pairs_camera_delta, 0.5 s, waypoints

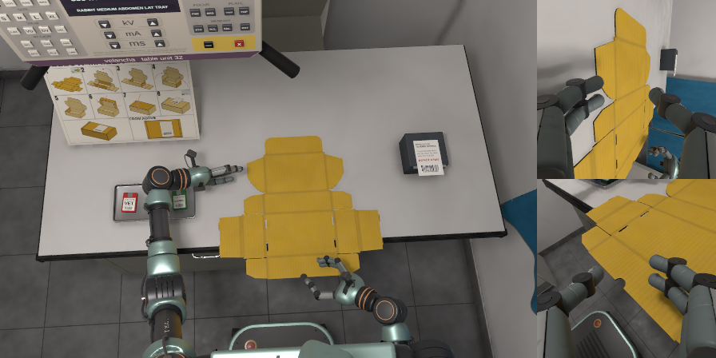R 134 264 1361, -73 -29 62, 59 -71 37, 49, tips 0 -34 146, 12 33 147, -12 33 147. L -107 -19 1443, 84 -11 53, 49 -27 -83, 50, tips 0 34 146, 12 -33 146, -12 -33 147. Base. Camera 2234, 1 -33 -94

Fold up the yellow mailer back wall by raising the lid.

R: position x=-8 y=+25 z=+37 rotation rx=+1.4 ry=-1.0 rz=-1.5 grip=+1 thumb thumb_x=+0 thumb_y=+0 thumb_z=+0 index index_x=+0 index_y=+0 index_z=+0 middle middle_x=+0 middle_y=+0 middle_z=+0 | L: position x=+6 y=+0 z=+30 rotation rx=-2.6 ry=+3.6 rz=-1.8 grip=+1 thumb thumb_x=+0 thumb_y=+0 thumb_z=+0 index index_x=+0 index_y=+0 index_z=+0 middle middle_x=+0 middle_y=+1 middle_z=+0 | base forward=+0 left=-1 turn_left=+0.0
